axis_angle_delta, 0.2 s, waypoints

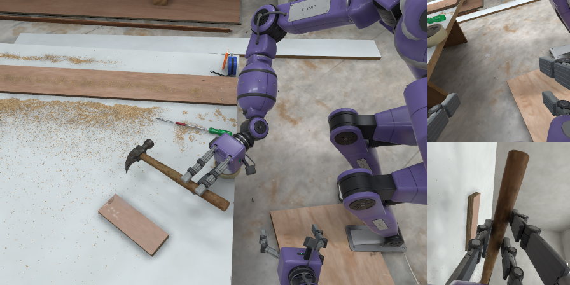R 660 138 424, 63 77 -8, 6 5 100, 23. L 395 215 314, 3 -83 -56, -100 -3 -2, 128. Camera 586 551 1194, 4 -59 -81, -100 -7 1

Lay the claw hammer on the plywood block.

right position: 1.8 4.6 0.2; rotation: -0.63 -0.71 -0.31 1.5; gripper: 0.0
left position: 0.0 0.0 0.0; rotation: -0.76 -0.64 0.11 0.1
